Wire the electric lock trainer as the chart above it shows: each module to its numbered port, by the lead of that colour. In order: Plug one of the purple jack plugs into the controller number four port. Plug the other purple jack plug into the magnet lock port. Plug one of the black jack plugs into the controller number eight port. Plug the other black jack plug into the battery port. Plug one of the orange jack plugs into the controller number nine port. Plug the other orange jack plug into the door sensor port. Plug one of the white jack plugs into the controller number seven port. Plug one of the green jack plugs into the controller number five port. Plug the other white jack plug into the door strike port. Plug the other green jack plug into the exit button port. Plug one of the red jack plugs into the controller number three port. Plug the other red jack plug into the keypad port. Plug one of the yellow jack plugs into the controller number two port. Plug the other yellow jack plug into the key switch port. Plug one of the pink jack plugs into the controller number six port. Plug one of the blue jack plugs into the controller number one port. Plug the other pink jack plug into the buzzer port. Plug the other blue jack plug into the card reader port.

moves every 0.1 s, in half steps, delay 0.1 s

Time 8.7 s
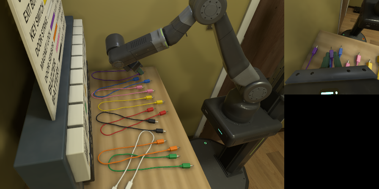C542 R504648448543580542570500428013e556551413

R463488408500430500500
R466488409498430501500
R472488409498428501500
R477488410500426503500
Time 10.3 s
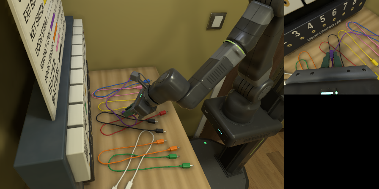C542 R495639372440579511516499599013e593532396

R493490429499442498500
R458496452500458500500
R428506503500478500500
R415514554
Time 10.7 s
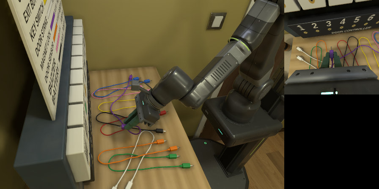C542 R493638358441580488480500598013e592533395

R420514563
R431510545
R452504522
R473500507
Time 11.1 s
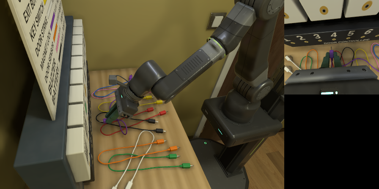C542 R476641368441580486477500597013e580538396

R491496501
hold
R501498502
hold
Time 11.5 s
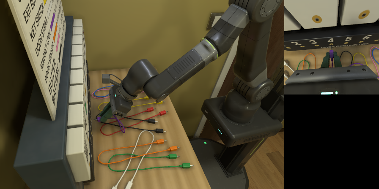C542 R472641369441580486477500597013e578539395

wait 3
R502498503
hold
R501498502
hold
hold
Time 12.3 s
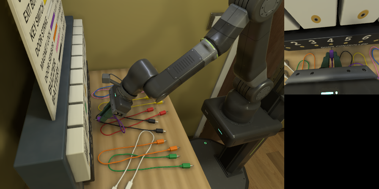C542 R472641369441580486477500597013e578539395

R500498500
R494498499
R492498499
R490498500
R490498500498500501500
